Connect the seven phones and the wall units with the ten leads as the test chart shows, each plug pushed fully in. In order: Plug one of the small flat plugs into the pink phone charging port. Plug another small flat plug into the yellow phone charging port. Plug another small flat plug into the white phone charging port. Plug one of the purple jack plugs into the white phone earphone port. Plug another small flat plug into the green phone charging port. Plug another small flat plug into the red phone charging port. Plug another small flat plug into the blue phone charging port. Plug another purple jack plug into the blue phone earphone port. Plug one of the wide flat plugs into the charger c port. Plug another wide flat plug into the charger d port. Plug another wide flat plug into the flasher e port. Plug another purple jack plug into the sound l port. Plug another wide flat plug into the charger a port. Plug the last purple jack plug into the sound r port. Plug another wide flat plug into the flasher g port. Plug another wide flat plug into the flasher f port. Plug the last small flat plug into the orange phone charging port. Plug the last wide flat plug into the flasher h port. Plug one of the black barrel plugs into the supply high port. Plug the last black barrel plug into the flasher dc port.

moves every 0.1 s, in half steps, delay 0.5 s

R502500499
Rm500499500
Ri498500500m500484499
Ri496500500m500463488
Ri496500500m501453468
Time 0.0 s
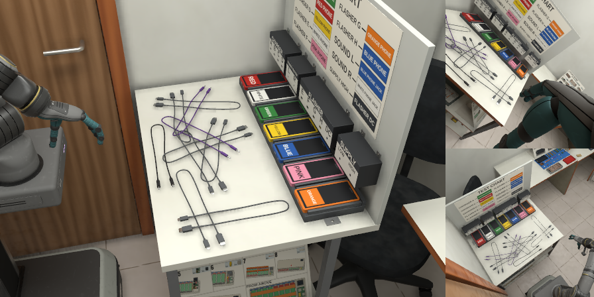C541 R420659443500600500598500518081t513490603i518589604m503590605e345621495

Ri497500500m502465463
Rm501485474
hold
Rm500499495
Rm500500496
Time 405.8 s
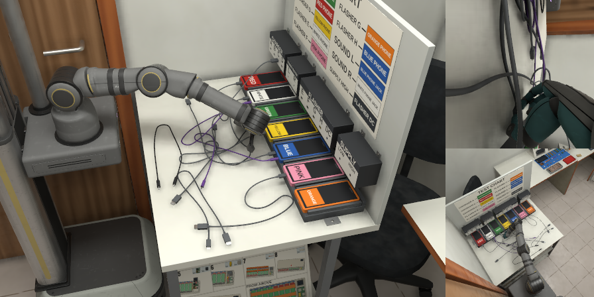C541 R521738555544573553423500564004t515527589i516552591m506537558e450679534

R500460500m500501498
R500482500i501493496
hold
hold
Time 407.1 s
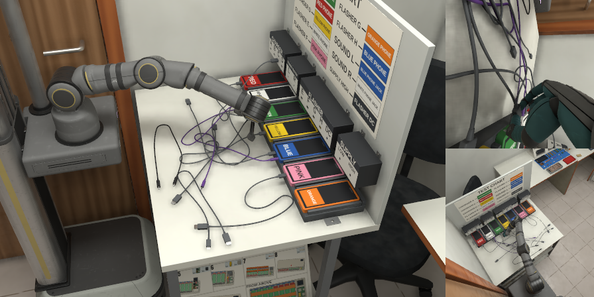C541 R521727555544573552423500564005t515527590i515551592m506538552e449671535

R512454619503546497500t500506498i502493496
R523468621503548497500i501493496
R544482614503548497500t500507497i501491495
R565490601503544497500t501509496i501490494
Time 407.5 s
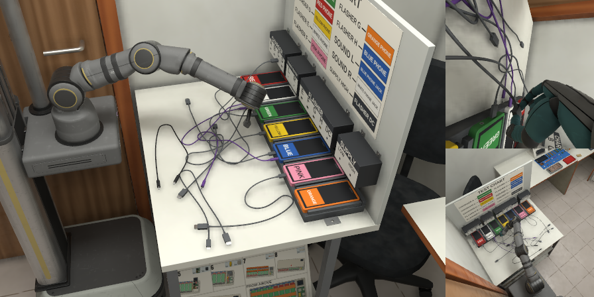C541 R523718563551572547432500574005t515527590i515551591m506538552e446661541

R572496571503530497500t501511495i502489493
R565498546t501513494i502487492
R544500520502506499500t501514493i502486491
Rt502515492i501485490
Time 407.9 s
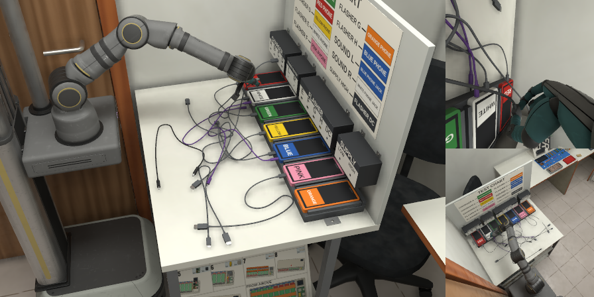C541 R526709582563571533455499589005t515527590i516551591m506538552e437648552

Rt502516492i502484490
R502498499i503484490
hold
hold
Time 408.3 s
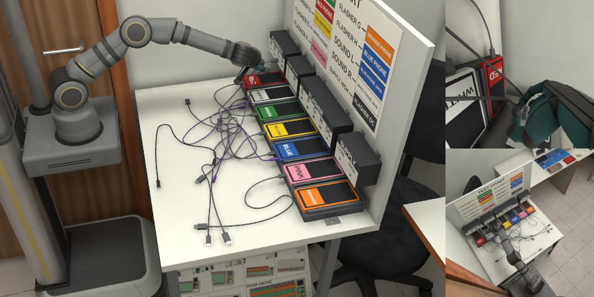C541 R537708596569569520473498596005t515527590i518551591m506538552e438654558

hold
hold
hold
hold
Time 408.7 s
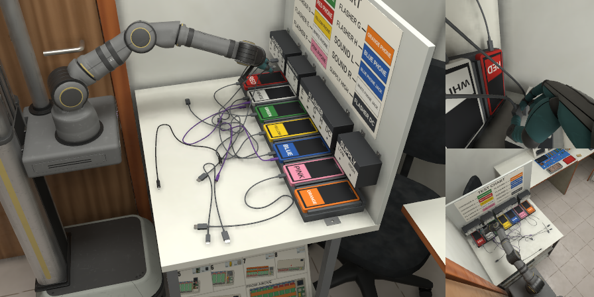C541 R540708597569569520474498597005t514527590i515550591m506538552e440657558

hold
hold
hold
hold
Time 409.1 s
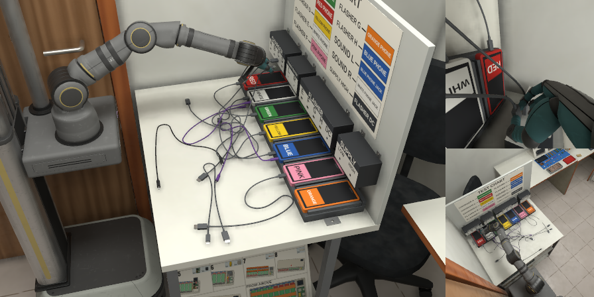C541 R540708597569569520474498597005t514527590i516550592m506538552e440657558

hold
hold
hold
hold
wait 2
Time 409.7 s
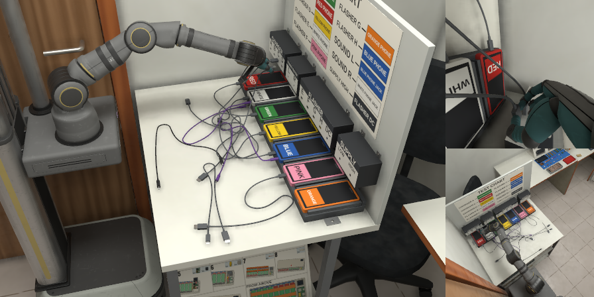C541 R540708597569569520474498597005t514527590i516551592m506538552e440657558

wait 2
R507498501501506506500
R517498504500512511500
R524498505502516514500
R526496504503516516500
R519496503
R509498501501506506500
hold
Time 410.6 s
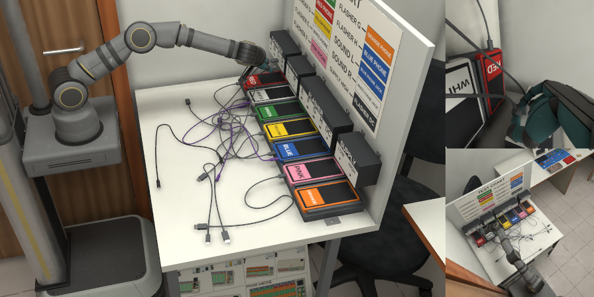C541 R540708597569570520475498597005t514527590i516551592m506538552e440657558

Rt502513495i502487492
Rt502508497i501491495
Rt502508497i502492495
Rt501508497
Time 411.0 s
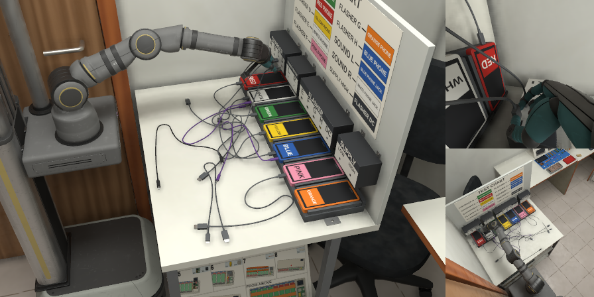C541 R544708597564576515484495599005t514527590i516551592m506538552e443663558

hold
hold
hold
hold
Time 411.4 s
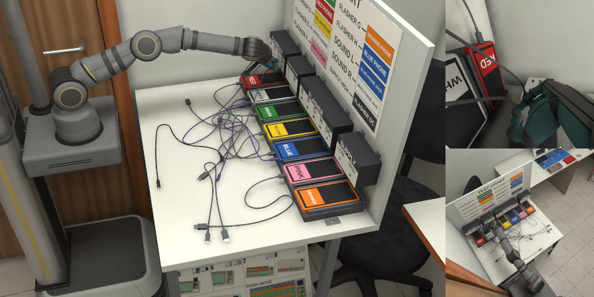C541 R544708598563576514484495599005t515526591i515550592m506538552e443664558

hold
hold
hold
hold
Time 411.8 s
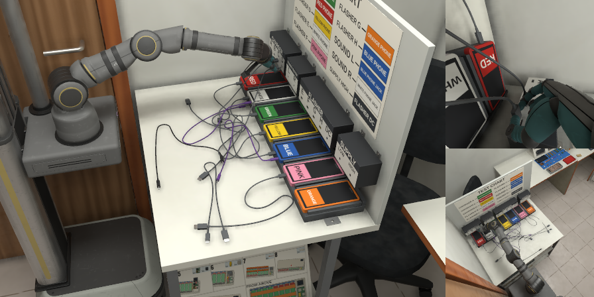C541 R544708598563576514484495599005t515526591i516550592m506538552e443664558

hold
hold
hold
hold
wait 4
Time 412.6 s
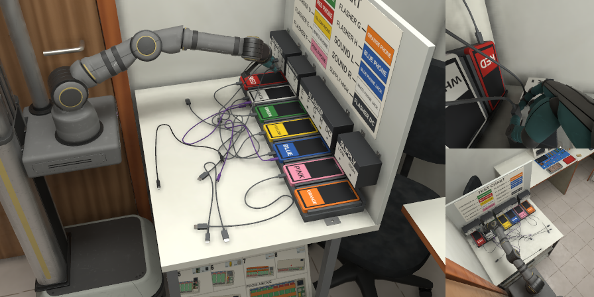C541 R544708598563576514484495599005t515526591i516550592m506538552e443663558

hold
hold
hold
hold
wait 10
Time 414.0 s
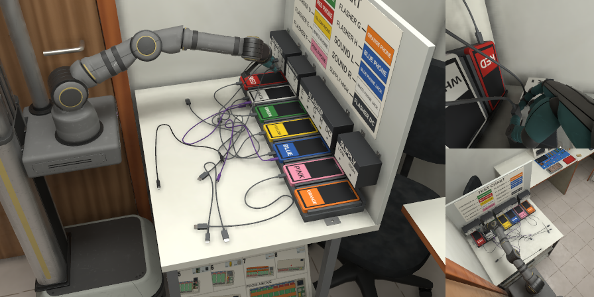C541 R544708598563576514484495599005t515526591i516550592m506538552e443663558

hold
hold
hold
hold
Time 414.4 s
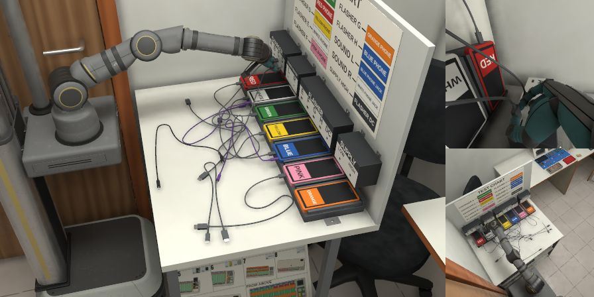C541 R544708598563576514484495599005t515526591i516550592m506538552e443664558

R500498500504498500500
R500498500507498501500
R502500499
R504500498503498501500
R506500499
R506500499
R504496500
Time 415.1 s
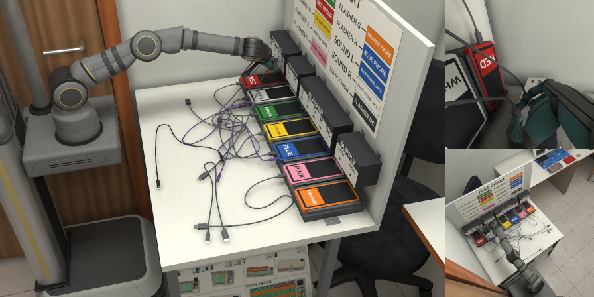C541 R544708598563576515484494598005t515526591i516550592m506538552e443664558

R504496500499500498500
R504496500492500497500
R505496502485500496500i501491495
R505498502481500495500t501510496i501490495
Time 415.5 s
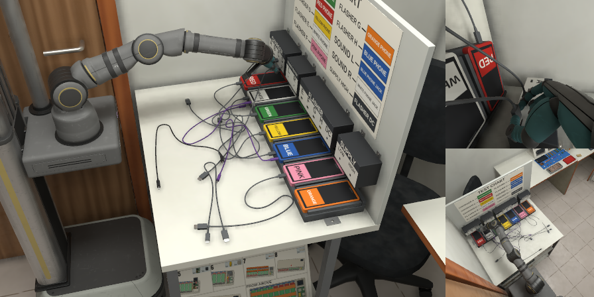C541 R545708598563576517483492598005t515526591i516550592m506538552e445665556

R505498502483502496500t501512495i502489494
R506500499496502500500t501514493i502487492
R504500498510500502500t500515493i501486491
R503502497524500505500t501517492i500485490
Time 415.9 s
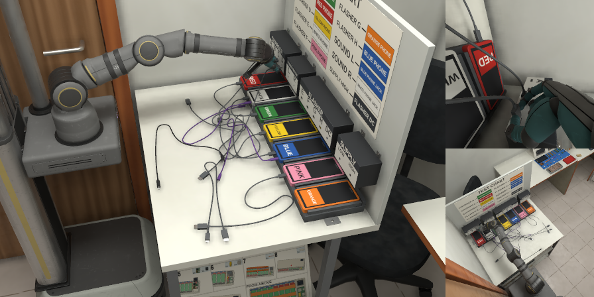C541 R545707598564576515483496598005t515526591i516550591m506538552e445667556

R505500496529500507500
R507500495529502507500t501517491
R507500495524502505500
R507500497510502502500
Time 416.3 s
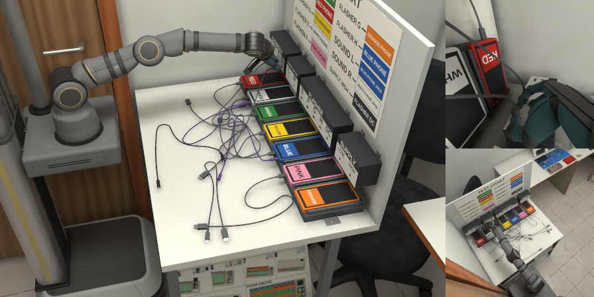C541 R546707598564576510483501599005t516526590i518550591m506538552e445668557

R506500498495500498500
R506500499487500495500
R506500499486502493500
R508500499489502494500
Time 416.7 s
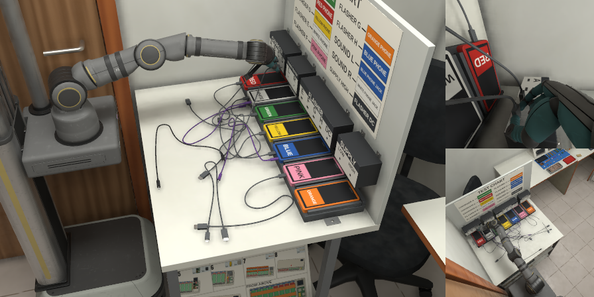C541 R546707598562576522483485597005t515526590i515551592m506538552e446669554

hold
hold
R506502498
hold
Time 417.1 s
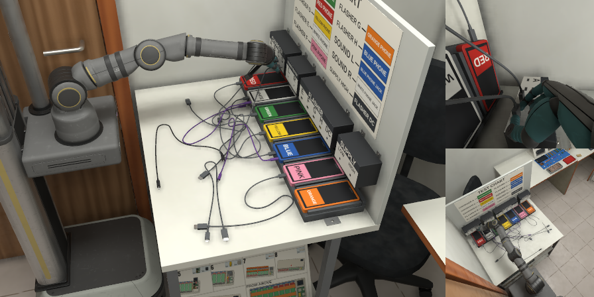C541 R546707598563575520483489598005t516526590i515551591m506538552e446669555

hold
hold
hold
hold
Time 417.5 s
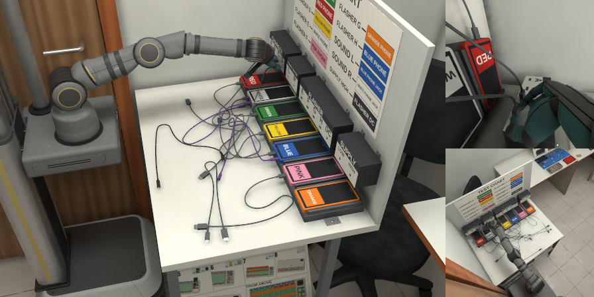C541 R546707598564575518483492598005t516526590i515550591m506538552e446668555

hold
R505502496t500518491i504482488
R507502495t501520489i505481486
R508502494501500497500t501521489i505480486
